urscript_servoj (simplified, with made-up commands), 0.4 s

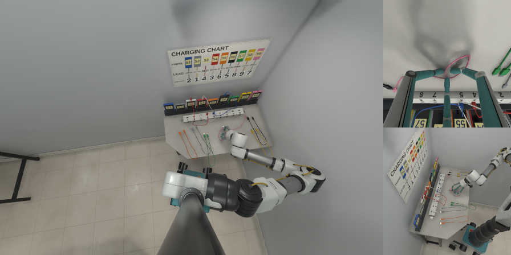R joints 50 66 -93 138 22 -63 6, 449 -177 16, 44 16 -88, 11 97 23, 20, tips 0 -16 199, 14 8 200, -14 8 200. Torso joints 431. Base. Camera 36 2 1080, 35 8 -93, 20 -98 -1
servoj([0.8732, 1.1522, -1.6255, 2.4069, 0.3878, -1.1077, 0.1037])
rq_move(226)
set_thumb([0.000, -0.016, 0.199])
set_index([0.014, 0.008, 0.200])
set_middle([-0.014, 0.008, 0.200])
set_torso([0.431])
set_base([0.000, 0.000, 0.0000])

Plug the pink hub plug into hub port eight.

servoj([0.9280, 1.1430, -1.6038, 2.4267, 0.5010, -1.1668, 0.0785])
rq_move(224)
set_thumb([0.000, -0.017, 0.200])
set_index([0.015, 0.009, 0.200])
set_middle([-0.015, 0.009, 0.200])
set_base([0.000, 0.000, -0.0001])
